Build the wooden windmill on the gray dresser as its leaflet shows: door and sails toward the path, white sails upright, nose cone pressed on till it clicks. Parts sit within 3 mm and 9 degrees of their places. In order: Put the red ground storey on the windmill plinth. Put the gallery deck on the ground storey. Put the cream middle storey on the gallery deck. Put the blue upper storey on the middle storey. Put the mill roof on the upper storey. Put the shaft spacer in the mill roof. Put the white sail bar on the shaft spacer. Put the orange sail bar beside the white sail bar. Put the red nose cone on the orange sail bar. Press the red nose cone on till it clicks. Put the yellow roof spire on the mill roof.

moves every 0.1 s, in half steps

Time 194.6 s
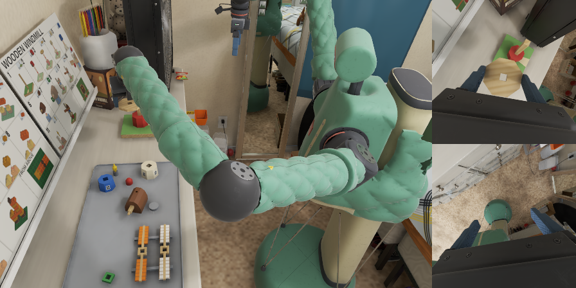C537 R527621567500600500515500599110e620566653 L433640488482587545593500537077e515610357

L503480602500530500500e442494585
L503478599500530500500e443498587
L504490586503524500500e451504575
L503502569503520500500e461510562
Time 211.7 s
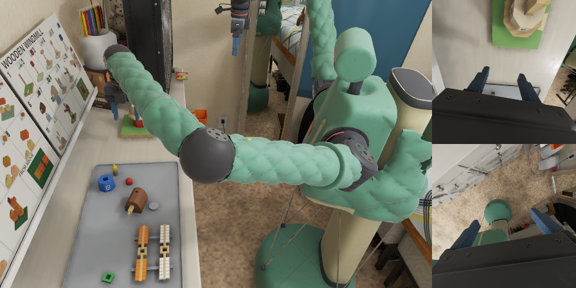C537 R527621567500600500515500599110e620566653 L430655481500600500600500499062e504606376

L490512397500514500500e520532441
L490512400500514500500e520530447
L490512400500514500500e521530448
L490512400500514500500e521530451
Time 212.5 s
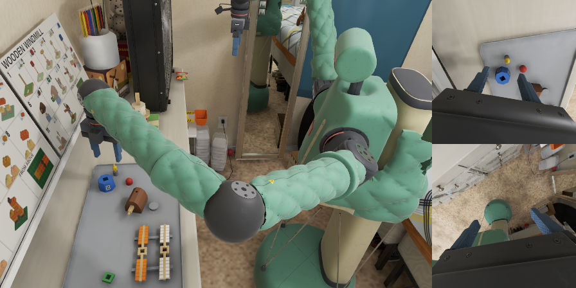C537 R527621567500600500515500599110e620567653 L425662435500600500597500474062e518618349

L494526442500508500500e507524481
L498522470e501514493
L501518487499502501500e494512500
hold
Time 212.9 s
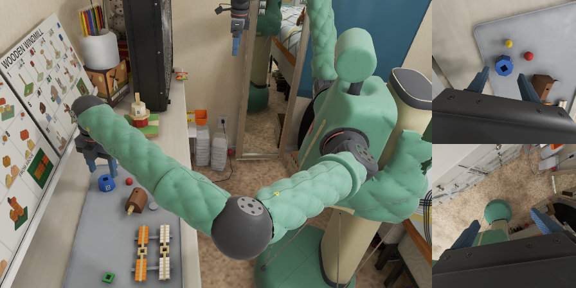C537 R527621567500600500515500599110e620566653 L423668426500600500596500470062e521621345

hold
L503496503
hold
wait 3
L502496504
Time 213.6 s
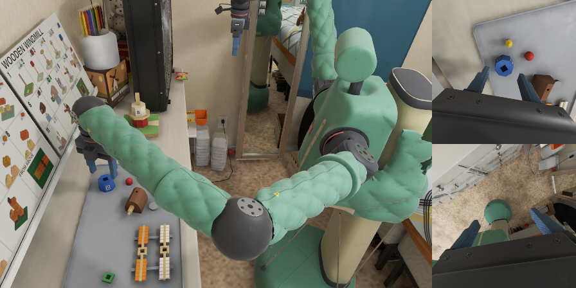C537 R527621567500600500515500599110e620566653 L424668426500600500595500470062e521621344

hold
hold
hold
L503504503
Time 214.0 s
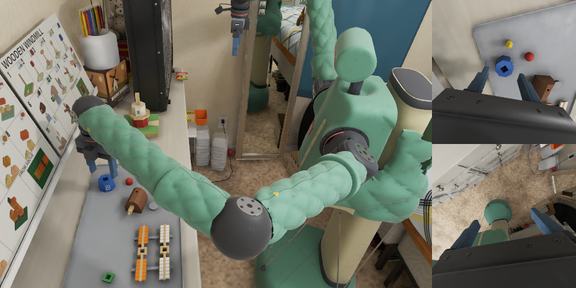C537 R527621567500600500515500599110e620566653 L423668427500600500595500470062e520621345

L503514503
L504526501
L504534501
L503532503500498500500
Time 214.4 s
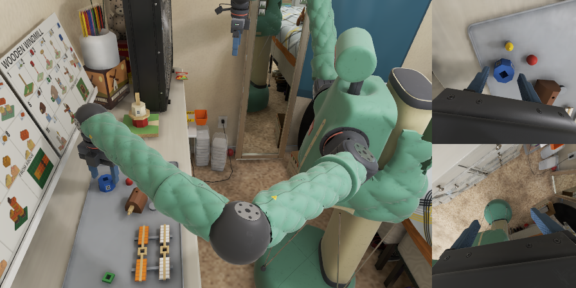C537 R527621567500600500515500599110e620566653 L424675427500600500596500470062e520624344

L501526501e489508509
L503518500
L504512501
hold
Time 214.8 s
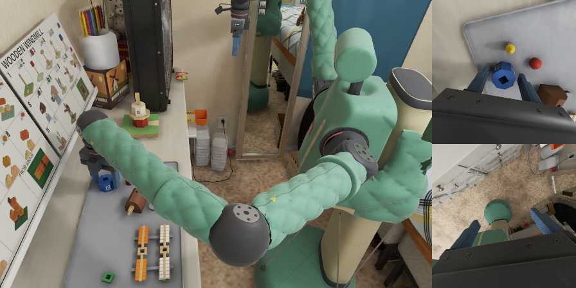C537 R527621567500600500515500599110e620566653 L424680427500600500596500471062e520625344

hold
L501496501500500500475
hold
hold
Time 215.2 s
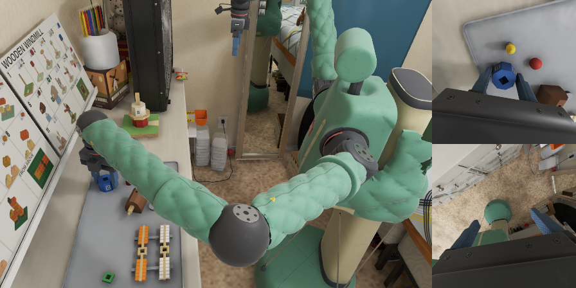C537 R527621567500600500515500599110e620566653 L424680427500600500596500471045e520625344

hold
hold
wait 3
L501486501
L501472501
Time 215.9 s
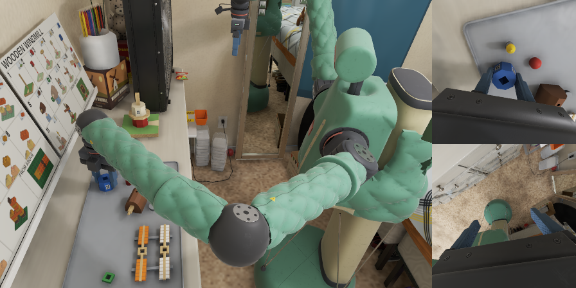C537 R527621567500600500515500599110e620566653 L424678427500600500596500471045e520625344

L503450503
L504430507500502500500e489476520
L506416528500504500500e484464532
L509416552499506499500e476462543
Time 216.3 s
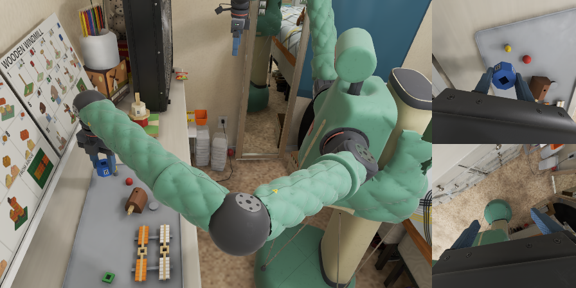C537 R527621567500600500515500599110e620566653 L424666429500600500595500470045e520620346

L511430579499510499500e465468555
L513450597500512500500e461470562
L514462604500512500500e459472566
L516464603500512500500e459478566
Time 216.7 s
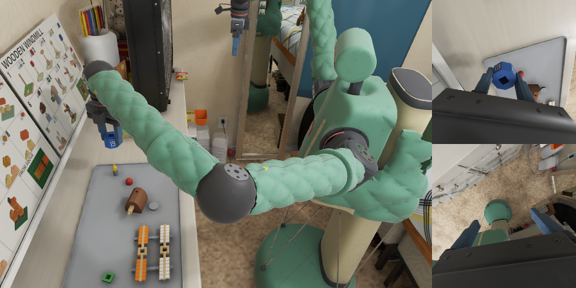C537 R527621567500600500515500599110e620566653 L427653452501600500592499461045e513612358

L516464603501512501500e460480569
L516464600501512501500e462476572
L516464600500514500500e463476577
L514464601500514500500e464476582
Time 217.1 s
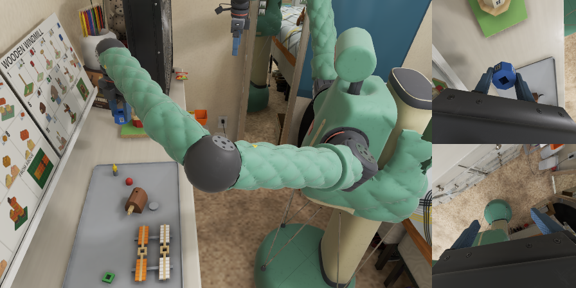C537 R527621567500600500515500599110e620566653 L430646474501600500588499452045e506606372

L514464604500512500500e466480583
L516464600501512501500e467486582
L514466599501512501500e470486584
L514468596500512500500e473486587
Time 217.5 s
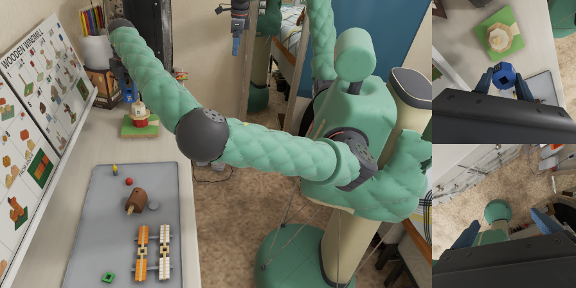C537 R527621568500600500515500599110e620566653 L432640494500600500583500445045e501601389

L515476586500512500500e475490581
L513490570500510500500e479498566
L507506539e484508540
L503514517503502500500e485514522
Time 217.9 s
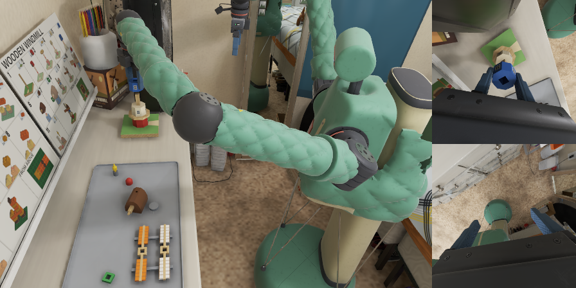C537 R527621568500600500515500599110e620566653 L434638510500600499579499439045e498598401

L503510500
hold
hold
hold
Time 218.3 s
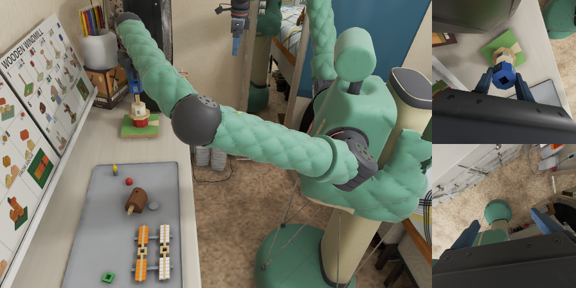C537 R527621568500600500515500599110e620566653 L434639510500600500579500439045e497599401

hold
hold
L500498494
L500498492
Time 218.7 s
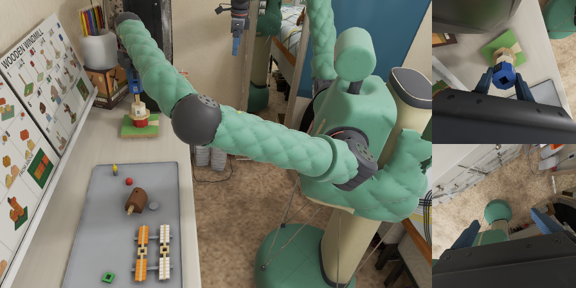C537 R527621568500600500515500599110e620566653 L434639510500600500579500439045e497599401

hold
L504498496
hold
hold
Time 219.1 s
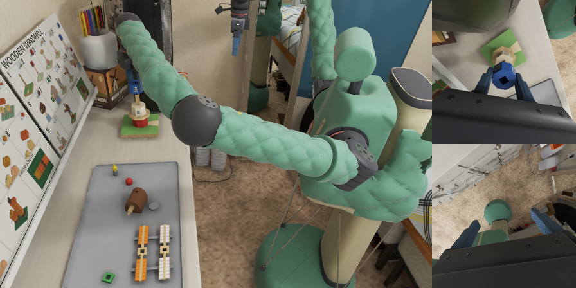C537 R527621568500600500515500599110e620566653 L434640510500600500579500439045e497599400

L501502499
L501510499499498501500
L503514497
L503512497
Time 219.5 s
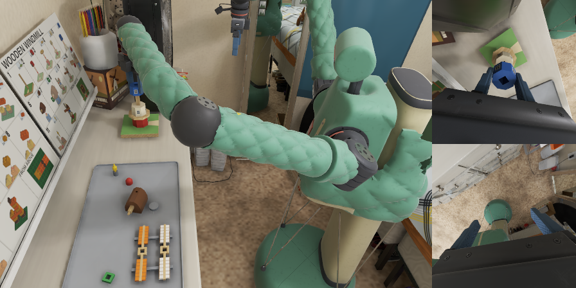C537 R527621568500600500515500599110e620566653 L434642510500600500580500440045e497600400

L503510497
L503508497
hold
hold
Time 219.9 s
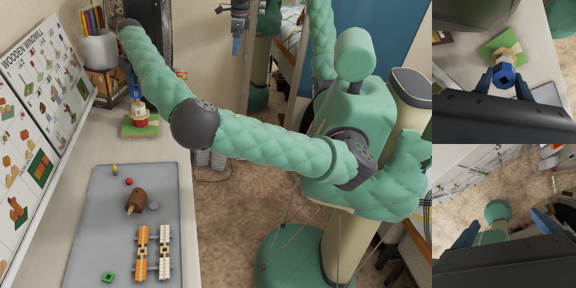C537 R527621568500600500515500599110e620566653 L434644510500600500580500440045e496601400

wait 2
L503504497
L503514497
L503528497e490516507
L501536499e490518507
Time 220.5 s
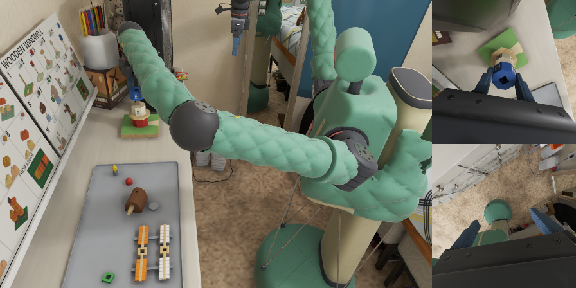C537 R527621568500600500515500599110e620566653 L434648510500600499580500440045e496603399

L501532499e489520506
L503522497e489518506
L503512497e490514507
L503506497e492512509
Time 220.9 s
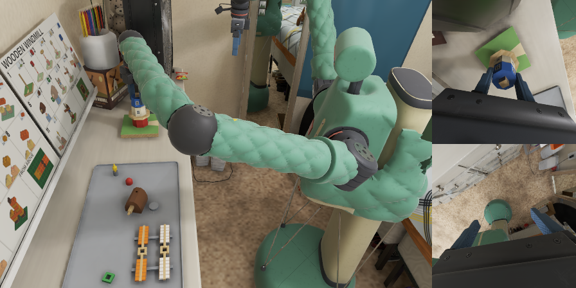C537 R527621568500600500515500599110e620566653 L434654510500600499580500440045e495605399

Le493510510
L501498499
hold
hold
hold
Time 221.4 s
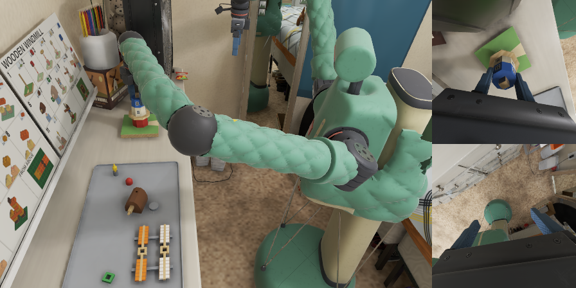C537 R527621568500600500515500599110e620566653 L434654510500600500580500440045e495605399

L503498497500500500511
hold
hold
hold
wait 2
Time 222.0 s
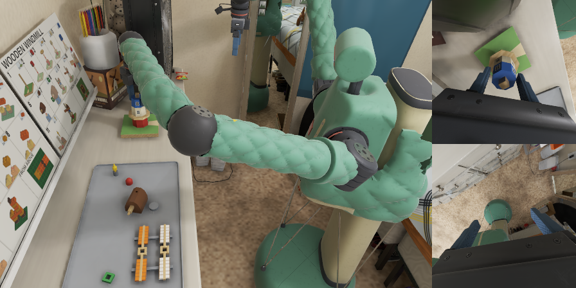C537 R527621568500600500515500599110e620566653 L434654510500600499580500440056e495605399

L501486499
L501472499
L503452497
L504436493500502500515e506480514
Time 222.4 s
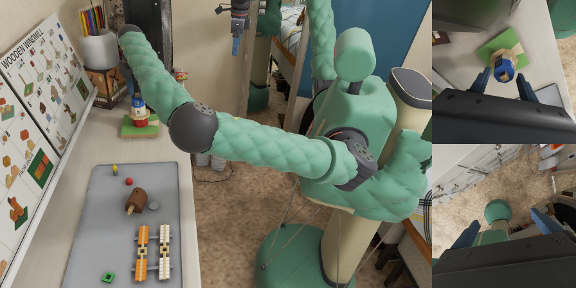C537 R527621568500600500515500599110e620566653 L434647510500600499580500439056e496603399

L506426476500508500500e511476500
L510430452500514500500e514486480
L512462423500522500500e516506449
L516498402500528500500e516524427
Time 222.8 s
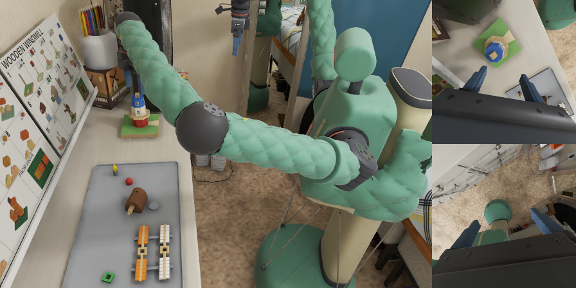C537 R527621568500600500515500599110e620566653 L436636500500600499573500431071e500599392

L515518396501530499500e518534420
L517524398501530499500e520538420
L518524399500530500500e523538420
L518522402500530500500e525540424
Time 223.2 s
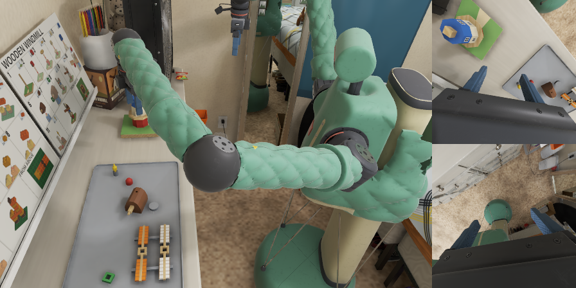C537 R527621568500600500515500599110e620567653 L440642475500600500552500415071e506606372

L520524398499532499500e529540426
L518526396499532499500e532540428
L517524398500530500500e535540431
L517524398500530500500e538538434
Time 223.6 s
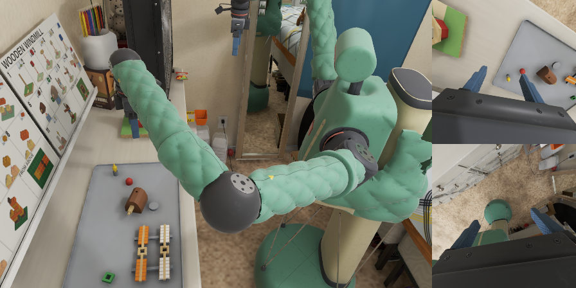C537 R527621567500600500515500599110e620567653 L443648453500600500531500405071e515614354

L517524400500530500500e538542437
L518522402500530500500e541540439
L520524400499532499500e544540442
L518522402499532499500e545536446
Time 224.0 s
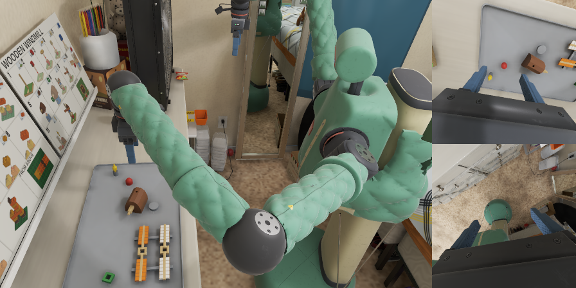C537 R527621567500600500515500599110e620567653 L447654430500600500507500400071e526623339

L517524400500530500500
L516524405500528500500
L515530423500524500500
L513532443499518501500
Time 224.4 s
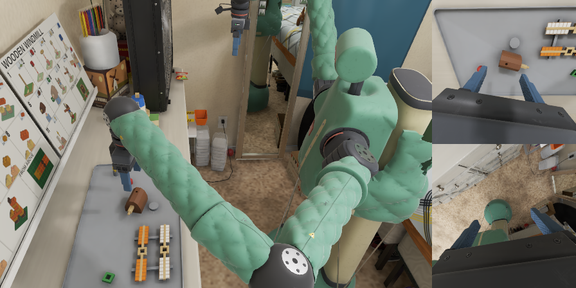C537 R527621567500600500515500599110e620566653 L449661411500600501487501401071e538632327

L508526469497510500500
L504520487499506499500e503504497
L503508500500502500500
hold
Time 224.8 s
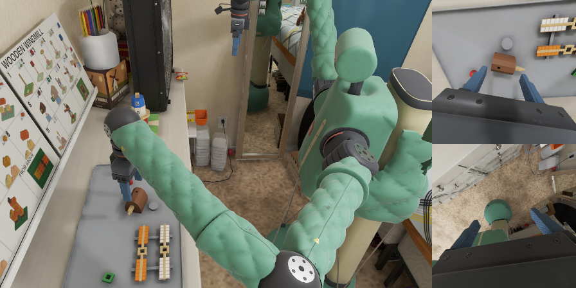C537 R527621567500600500515500599110e620567654 L450665408500600500483500401071e541634324

hold
hold
hold
hold
L502496504
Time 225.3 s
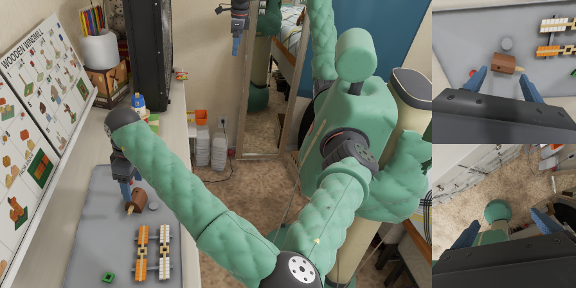C537 R527621567500600500515500599110e620566653 L450665408500600500483500401071e541634324

L502496507
hold
hold
hold
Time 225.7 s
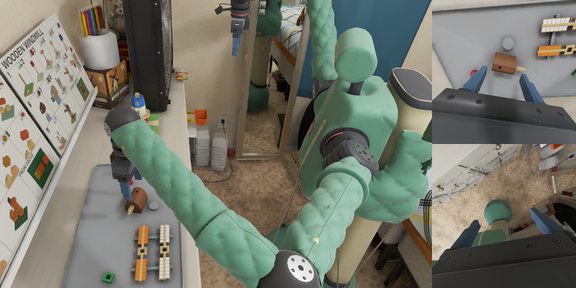C537 R527621567500600500515500599110e620566653 L450665409500600500483500401071e540634324

L504506501
L506518503
L507530501
L506534500
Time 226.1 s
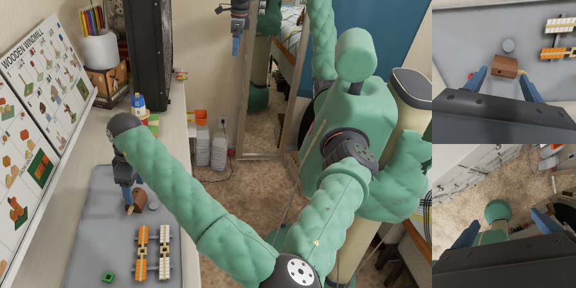C537 R527621567500600500515500599110e620566653 L450670409500600500483500401071e541636323

L504526501
L503516503
hold
hold
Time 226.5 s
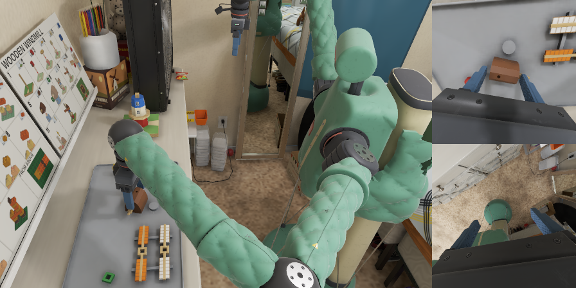C537 R527621567500600500515500599110e620566653 L450674409500600500483500401071e541638323

L501496501500498500476
hold
hold
hold
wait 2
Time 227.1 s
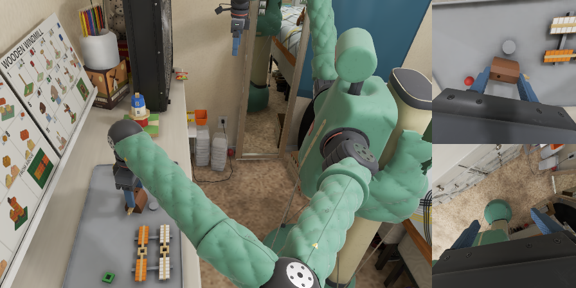C537 R527621567500600500515500599110e620566653 L450674409500600500484500401056e541638323

L503484503
L503470503
L502450507500498500500e488476513
L500436517500492500500
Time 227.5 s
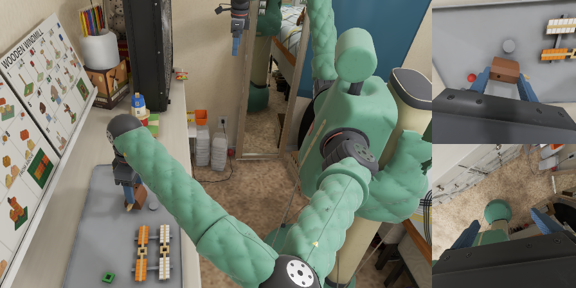C537 R527621567500600500515500599110e620567653 L450669409500600500485500401056e541635324

L497440541499480501500
L493456562499468501500
L491468571500464500500
L491472571500464500500e453466547
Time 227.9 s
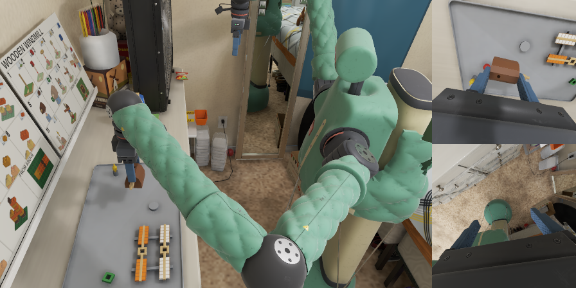C537 R527621567500600500515500599110e620566653 L449659421500600500506500400056e533629331

L491474571500464500500
L492472572500462500500
L492472572500462500500
L491472574500462500500e455470554
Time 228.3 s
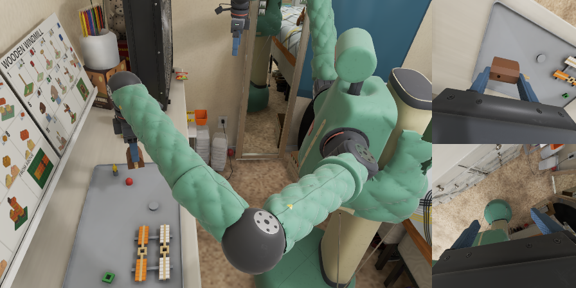C537 R527621567500600500515500599110e620566653 L446653436500600500534499406056e525622340

L491474574501464501500e458466556
L489472572501464501500e459468558
L491472571500462500500e459474558
L492472572500462500500e459470563
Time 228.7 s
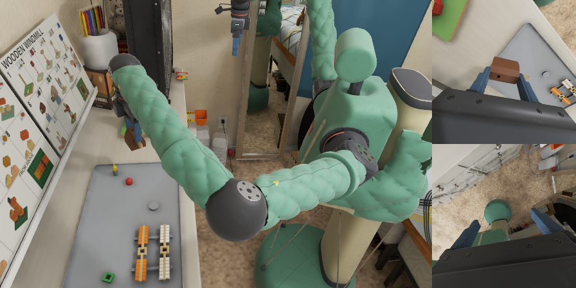C537 R527621567500600500515500599110e620566653 L443648452500600500559500419056e517615352

L492474570499464501500e464470562
L491472571500462503500e464472565
L491472571501464501500e466474565
L492474570500464500500e468474566
